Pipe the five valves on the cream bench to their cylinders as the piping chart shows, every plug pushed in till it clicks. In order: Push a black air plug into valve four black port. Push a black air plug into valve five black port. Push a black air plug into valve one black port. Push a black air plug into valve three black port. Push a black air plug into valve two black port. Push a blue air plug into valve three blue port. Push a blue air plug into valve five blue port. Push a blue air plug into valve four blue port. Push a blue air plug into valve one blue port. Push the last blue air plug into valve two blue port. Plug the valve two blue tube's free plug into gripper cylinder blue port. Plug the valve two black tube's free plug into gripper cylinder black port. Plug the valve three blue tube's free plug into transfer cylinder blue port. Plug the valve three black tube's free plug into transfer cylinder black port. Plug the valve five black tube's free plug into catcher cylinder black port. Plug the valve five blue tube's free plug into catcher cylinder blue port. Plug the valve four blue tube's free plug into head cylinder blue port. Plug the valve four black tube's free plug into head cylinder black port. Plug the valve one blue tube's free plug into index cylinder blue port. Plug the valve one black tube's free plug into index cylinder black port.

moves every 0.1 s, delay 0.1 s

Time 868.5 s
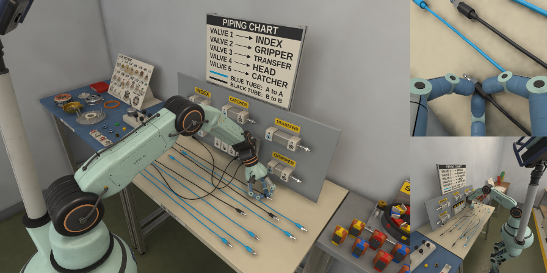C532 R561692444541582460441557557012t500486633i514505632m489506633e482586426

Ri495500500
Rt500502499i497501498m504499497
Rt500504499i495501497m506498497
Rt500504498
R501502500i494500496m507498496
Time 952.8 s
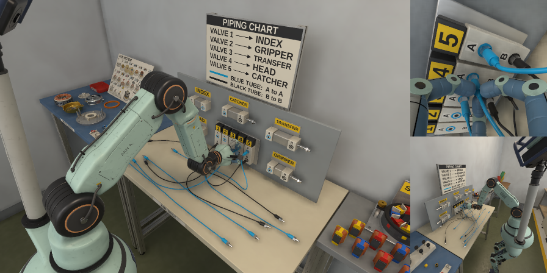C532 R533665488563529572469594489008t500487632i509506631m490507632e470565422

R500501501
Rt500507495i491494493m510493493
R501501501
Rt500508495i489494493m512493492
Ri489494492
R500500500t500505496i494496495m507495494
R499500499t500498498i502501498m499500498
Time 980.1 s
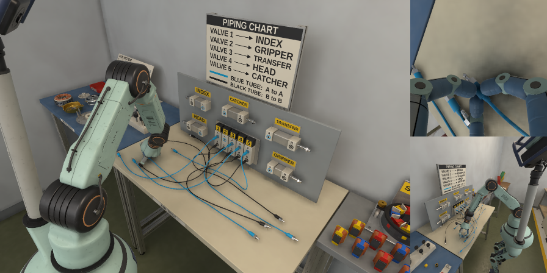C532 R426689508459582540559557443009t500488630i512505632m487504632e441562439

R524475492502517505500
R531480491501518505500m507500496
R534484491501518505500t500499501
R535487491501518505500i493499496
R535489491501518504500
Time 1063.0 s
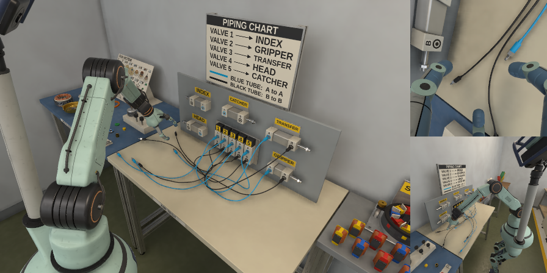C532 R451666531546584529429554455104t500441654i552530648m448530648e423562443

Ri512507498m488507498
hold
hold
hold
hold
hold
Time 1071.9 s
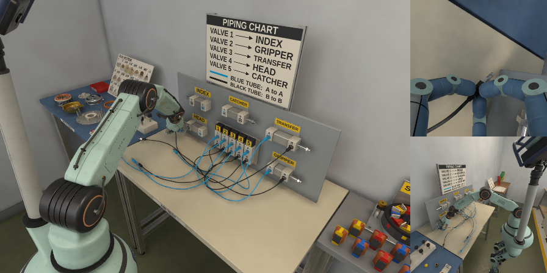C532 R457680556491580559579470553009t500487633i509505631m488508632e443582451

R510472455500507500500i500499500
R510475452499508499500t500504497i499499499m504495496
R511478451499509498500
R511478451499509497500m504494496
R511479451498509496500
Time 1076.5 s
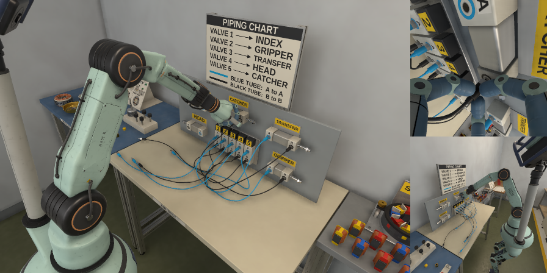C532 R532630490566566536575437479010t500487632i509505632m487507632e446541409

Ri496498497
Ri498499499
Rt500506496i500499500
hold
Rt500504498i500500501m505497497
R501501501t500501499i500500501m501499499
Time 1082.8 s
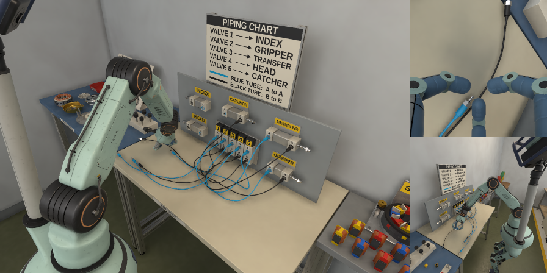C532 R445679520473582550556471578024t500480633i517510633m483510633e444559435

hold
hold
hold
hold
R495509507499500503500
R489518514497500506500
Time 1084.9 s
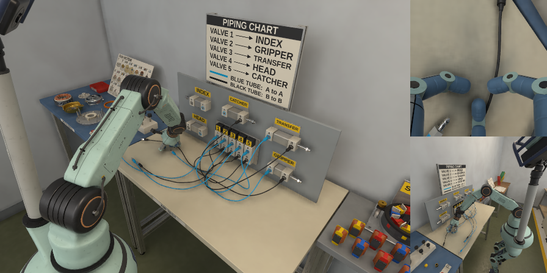C532 R448690534468582547557477579024t500480633i517510633m482510633e447576446

R508477486504500495500m501500500
R513483478503500496500m502500499
R518491473
R520495470
R519496470
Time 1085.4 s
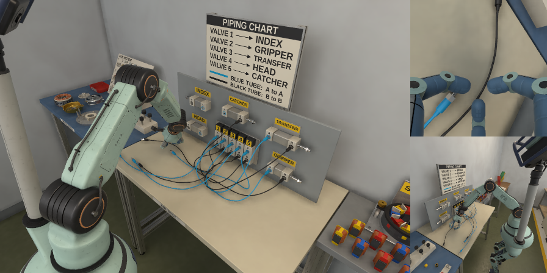C532 R453681525472582551556471577025t500480633i517510633m482510633e448566438

R519496470
R518496472
R512498482
hold
hold
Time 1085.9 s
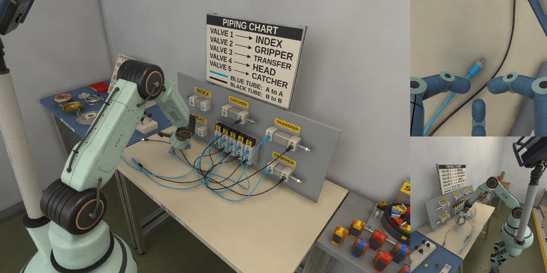C532 R463679511472581551556471577025t500480633i517510633m482510633e453560431

hold
R496510506
R492519511500500499500
R492521514
R493519513
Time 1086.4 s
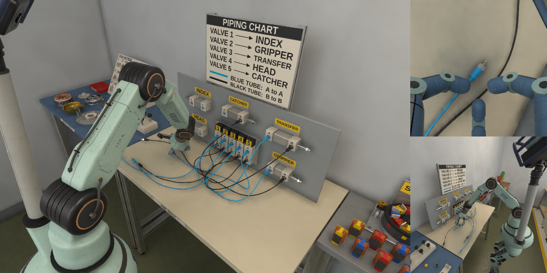C532 R461683513472582550556471578025t500480633i517510633m482510633e453563434

R494516511
R496513508500500500500
R498511504
R499508501t500505500i496497500m504497500
R499507500m504497500
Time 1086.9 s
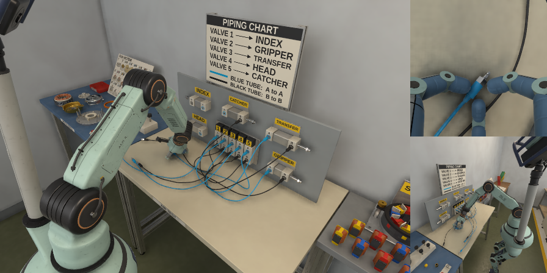C532 R458691518473582550556471578024t500480633i517510633m482511633e453570439

Rt500504500i496497500
R500507501t500503501i496497500m504496500
Rt500503501i496497500m503496500
Rt500503501i495497500m503496500
Rt500499500i499500500m503495500
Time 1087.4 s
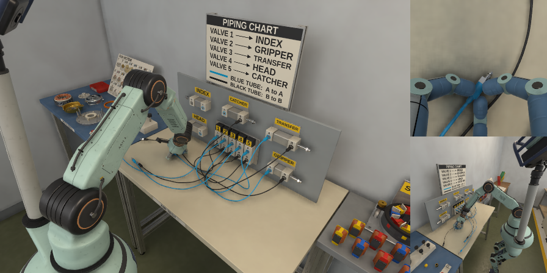C532 R459691518473582550556471578013t500487632i512507633m488510633e453570440

Rt500502499i496498498m502496498
Rt500504497i494497496m504495496
R499506501
Ri494497497m504495496
R499504501t500505498
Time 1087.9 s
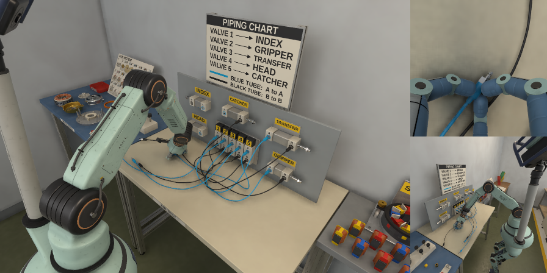C532 R459692518473582550556471578010t500487632i511506631m490509633e453570440

R500495499501500500500
R501484497503502501500
R503474495506506502500m504495497
R505471493509510503500t500503497i499500500m503495497
R508472491511513502500
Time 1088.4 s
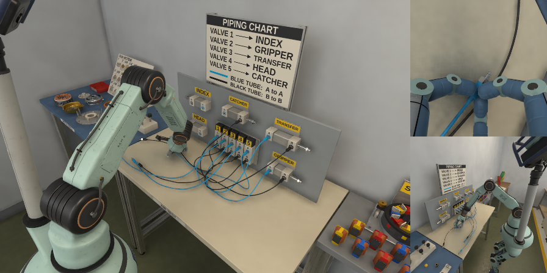C532 R459685517474580555560469574007t500487633i507504630m489509633e452565436

R511474490510514500500
R512475489509515499500t500504498
R512477489508515497500
R514477488507515495500
R514477488506515494500
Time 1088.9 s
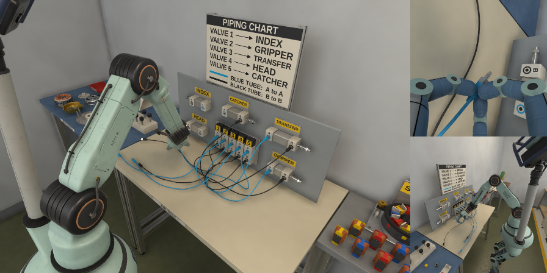C532 R465671512491568572576457550007t500487633i507504630m489509633e449554426

R515478488505515494500
R515478489504515493500t500504497i499499500m504495496
R515478489502515492500t500505497m505495496
R516478489501515492500
R516479489501515493500
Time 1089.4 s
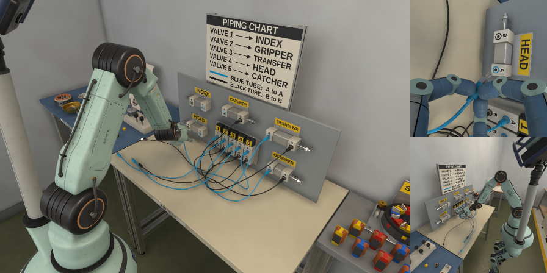C532 R474659506520561576579444524007t500487633i507504630m489509633e443545418

R517478489500515493500
R517478490500515494500
R517478491499515495500
R517478492498515496500
R517478492498515497500
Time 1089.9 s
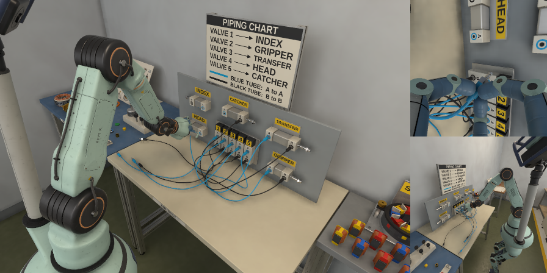C532 R484647500546558567576435503007t500487633i507504630m489509633e437539411

R518478492499516499500
R519479492499516501500
R520478494499515503500
R521479494499515505500
R522481496500515507500
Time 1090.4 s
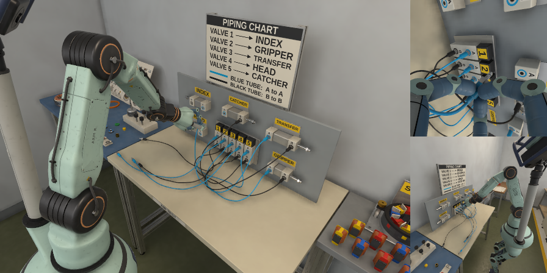C532 R494635496563559551574435484007t500487633i507504630m489509633e434536406

R523483499501515508500t500504497i500500501m503496497
R525488504502513510500
R526495509502511511500
R523502513502508509500
R517506515501505506500
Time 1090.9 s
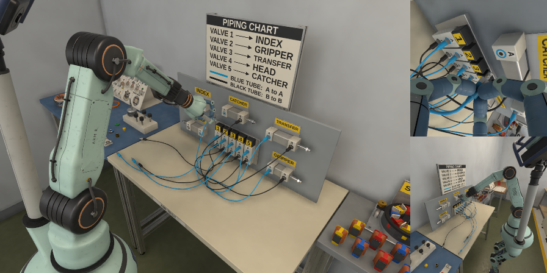C532 R507628496563569536577448464007t500487633i507504630m489509633e437537407

R509504509
R503501503
R500499500501500500500
hold
hold
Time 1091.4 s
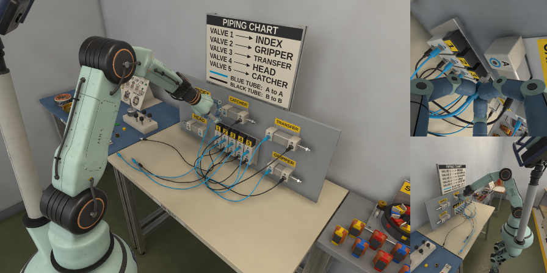C532 R512629500561572534578453460007t500487633i507504630m489509633e440540412

hold
hold
hold
R503501504499498501500
R506502507498497501500
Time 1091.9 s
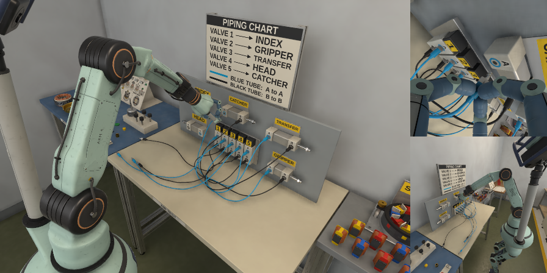C532 R512629500561572534579453460007t500487633i507504630m489509633e440540412

R507502507499498501500
R505501505
R504499504
R505499505
R508500507500500499500
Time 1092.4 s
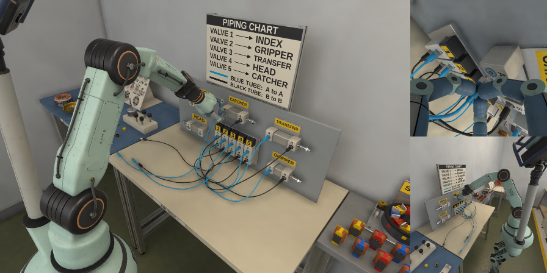C532 R515630504559573535580453463007t500487633i507504630m489509633e442542414

R509500509501499499500
R506500507501499499500i500499501m505496497
Ri503500502m506496496
Rt500506496
Rm507496495
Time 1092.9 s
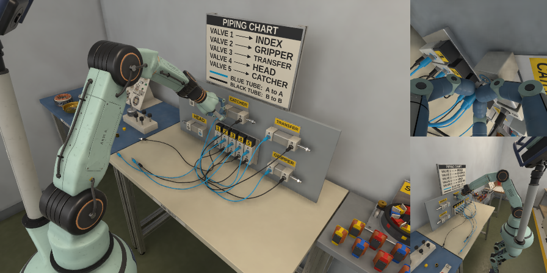C532 R517630506560572536580452463005t500487634i504503628m489509633e443544416

hold
Rm506495495
hold
hold
Ri505500504m505494495
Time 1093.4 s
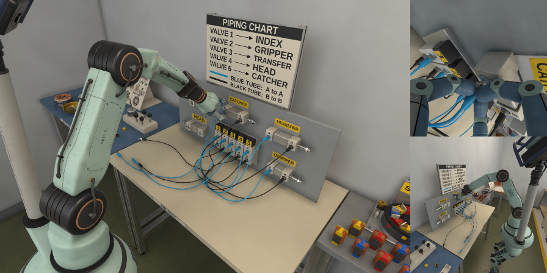C532 R517630506560572536580452463005t500487633i503503628m489509633e443544416

hold
hold
hold
hold
R503502503t500507495m506493494
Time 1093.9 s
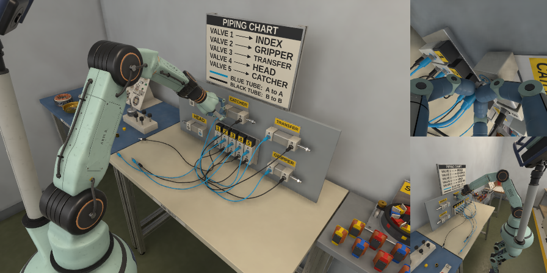C532 R517630506560572536580452463005t500487633i503503628m489509633e443544416

R504502504t500509493i503499503m508491492
R505502505
R505502505m509491492
R505502505i505500504
Ri506500505
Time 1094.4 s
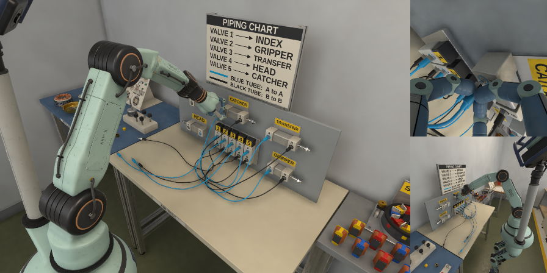C532 R517629506560571536580452463004t500486634i502501627m489509633e443544416

Ri507501506m509491492
hold
hold
hold
Rm509490491
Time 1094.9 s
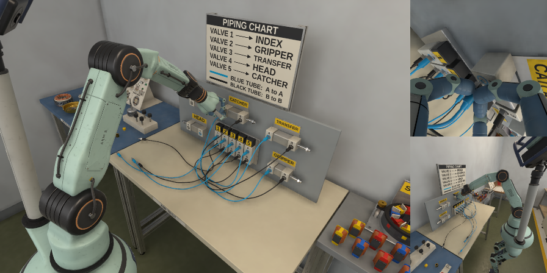C532 R518629506560571536580452463004t500486634i501501626m490509633e443544416

hold
hold
hold
hold
hold
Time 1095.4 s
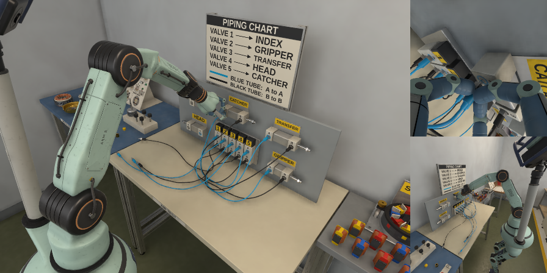C532 R518629506560571536580452463004t500486634i502501626m490508633e443544416

R502503503t500507495i505502505m507493494
R501503502500500500500t500502498i502501501m502498498
R501503500502499498500t500499500i502501500m499501500
R500503499505498496500t500496500i504502500m497502500
R498503497508498494500t500494500i507504501m495503500
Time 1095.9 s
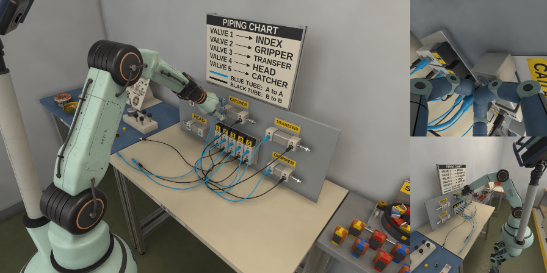C532 R518629506561569539579451462005t500486633i502501626m489509632e443543415

R496502495510497493500t500494499i512507505m495501500
R495502494511496493500t500498499i510506505
R495503494511496493500i507504505m499499500
R495502495511496492500t500501500i504502503
R495502496512495491500t500501500m500499500
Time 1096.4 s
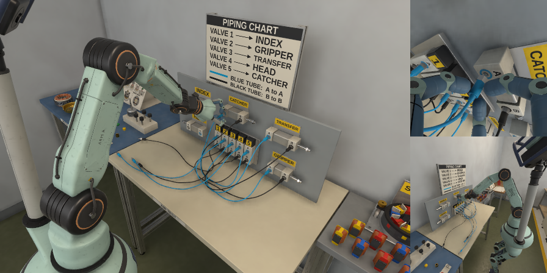C532 R516630504566552554575449457021t500481633i514508631m484510633e442541412

R495502496512495491500
R494502496512495491500
R495501497510496493500t500505500i496498501m504497500
R498501499506498497500
R501501501t500505500i496498500m504497500
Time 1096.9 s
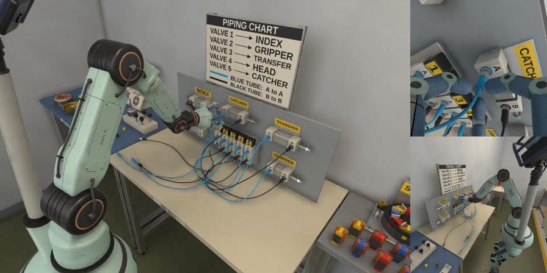C532 R513631502567531567571448453017t500484633i514508633m486508633e444542413

Rt500505500i495497500m504498500
R501500501t500504500i495497500m504498500
R502499502t500505500m505498500
R504500504t500505500i500500499m501500500
R506500507t500503498i495497497m505497497
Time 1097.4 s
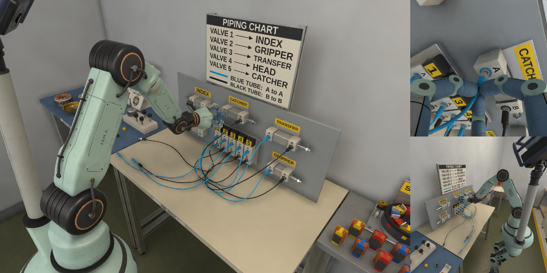C532 R514631503567530568571448452005t500490633i509505633m490506634e444543414

R509500509t500505497i492495495m508495495
R512500511t500503498i493496496m506496496
R512501511
R511502511
R507502506
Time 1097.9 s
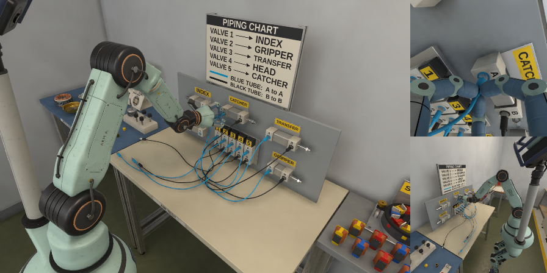C532 R515630504567530568571448452006t500490631i509505632m489506632e445544415

R503502502
R501502500
hold
hold
R500501499t500503499
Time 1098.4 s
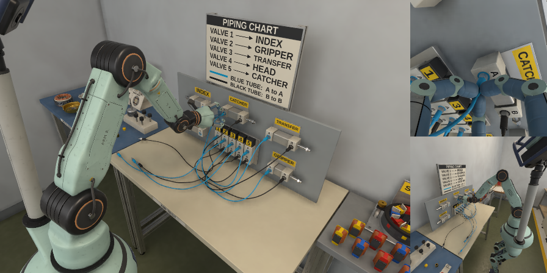C532 R515630504567530568571448452005t500491632i509506633m490506632e445544415

R498501498t500500499i497498497m503498498
R498501497t500494500i503502498m497502499
R497499496t500490501i508504499m493504500
R494492495499499500500t500490501i508505500m492504500
R491485494498497500500
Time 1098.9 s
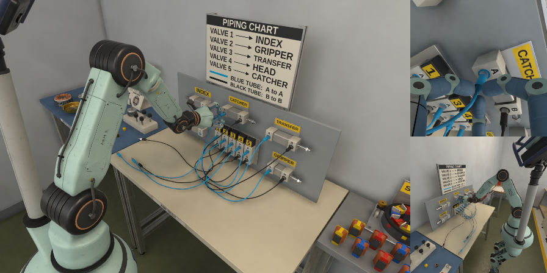C532 R514630503567530568571448453016t500484633i513508632m487508632e444543414

R479488491495492501500t500498500
R467495489493487501500
R461506491492485501500
R459517494491484502500
R458524497491483502500
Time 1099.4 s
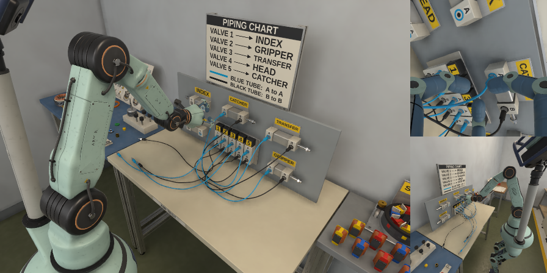C532 R498628498553538576579445473025t500480633i518510633m482510632e438536404

R460525499491483502500
R459526499491483502500
R459525499491483502500
R460525498491483502500
R459525498491482502500
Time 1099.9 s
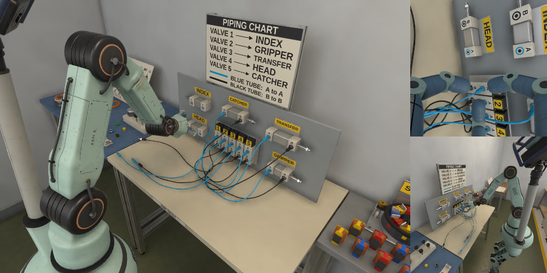C532 R476641497528552581583445507025t500480633i518510633m482510632e437536403

R458524498491482502500
R458523498491483502500
R457522498491483502500
R457522497490483502500
R458521497491483501500
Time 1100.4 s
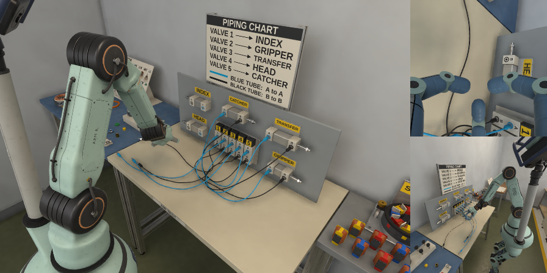C532 R453654495501566575577451541025t500480633i518510633m482510632e436537407

R457521497491483501500
R457522497491483502500
R458523498491483502500
R459525499491483502500
R461527501491484502500
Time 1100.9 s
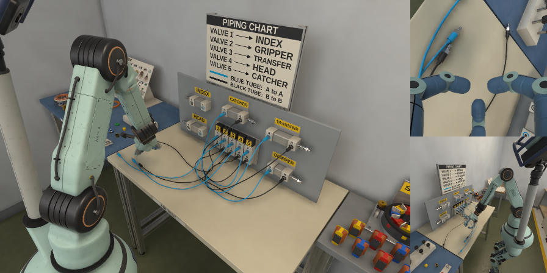C532 R429666493479577560561462570025t500480633i518510633m482510632e434540414

R470530505492486502500
R479531507494489502500
R490520505497494501500
R497507501
hold
